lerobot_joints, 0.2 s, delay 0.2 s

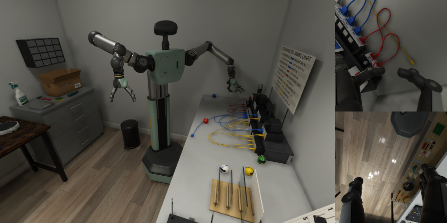R joints 32 129 -26 136 -72 30 56, 268 -468 347, 0 0 -100, 42 91 0, 126, tips 0 -75 145, 23 74 147, 0 74 147, -23 74 147. L joints 56 117 -88 102 -42 10 84, 275 681 151, 29 2 -96, -96 -5 -29, 24, tips 0 22 129, 23 -101 130, 0 -20 131, -23 -103 129. Torso joints 798. Base. Camera 1271 -719 764, -76 45 -46, 52 85 -2
{"right_j1.pos": 31.7, "right_j2.pos": 129.3, "right_j3.pos": -26.4, "right_j4.pos": 136.1, "right_j5.pos": -72.3, "right_j6.pos": 30.3, "right_j7.pos": 56.1, "right_grip.pos": 100, "right_thumb_x.pos": 0.0, "right_thumb_y.pos": -75.3, "right_thumb_z.pos": 145.1, "right_index_x.pos": 23.0, "right_index_y.pos": 73.7, "right_index_z.pos": 146.7, "right_middle_x.pos": 0.0, "right_middle_y.pos": 73.7, "right_middle_z.pos": 146.7, "right_ring_x.pos": -23.0, "right_ring_y.pos": 73.7, "right_ring_z.pos": 146.7, "left_j1.pos": 56.1, "left_j2.pos": 116.9, "left_j3.pos": -87.7, "left_j4.pos": 102.4, "left_j5.pos": -42.3, "left_j6.pos": 10.1, "left_j7.pos": 84.0, "left_grip.pos": 19, "left_thumb_x.pos": 0.0, "left_thumb_y.pos": 22.1, "left_thumb_z.pos": 128.7, "left_index_x.pos": 23.0, "left_index_y.pos": -101.4, "left_index_z.pos": 130.3, "left_middle_x.pos": 0.0, "left_middle_y.pos": -19.6, "left_middle_z.pos": 130.7, "left_ring_x.pos": -23.0, "left_ring_y.pos": -103.1, "left_ring_z.pos": 128.7, "t1.pos": 798.0, "forward.pos": 0.0, "left.pos": 0.0, "turn_left.pos": 0.0}

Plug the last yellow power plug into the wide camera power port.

{"right_j1.pos": 31.7, "right_j2.pos": 129.3, "right_j3.pos": -26.4, "right_j4.pos": 136.1, "right_j5.pos": -72.3, "right_j6.pos": 30.3, "right_j7.pos": 56.1, "right_grip.pos": 100, "right_thumb_x.pos": 0.0, "right_thumb_y.pos": -75.3, "right_thumb_z.pos": 145.1, "right_index_x.pos": 23.0, "right_index_y.pos": 73.6, "right_index_z.pos": 146.8, "right_middle_x.pos": 0.0, "right_middle_y.pos": 73.6, "right_middle_z.pos": 146.8, "right_ring_x.pos": -23.0, "right_ring_y.pos": 73.6, "right_ring_z.pos": 146.8, "left_j1.pos": 54.5, "left_j2.pos": 109.1, "left_j3.pos": -89.8, "left_j4.pos": 94.4, "left_j5.pos": -50.2, "left_j6.pos": 6.0, "left_j7.pos": 108.1, "left_grip.pos": 19, "left_thumb_x.pos": 0.0, "left_thumb_y.pos": 22.0, "left_thumb_z.pos": 128.7, "left_index_x.pos": 23.0, "left_index_y.pos": -103.2, "left_index_z.pos": 129.3, "left_middle_x.pos": 0.0, "left_middle_y.pos": -20.3, "left_middle_z.pos": 130.3, "left_ring_x.pos": -23.0, "left_ring_y.pos": -102.1, "left_ring_z.pos": 128.7, "t1.pos": 798.0, "forward.pos": 0.1, "left.pos": 0.1, "turn_left.pos": 0.0}
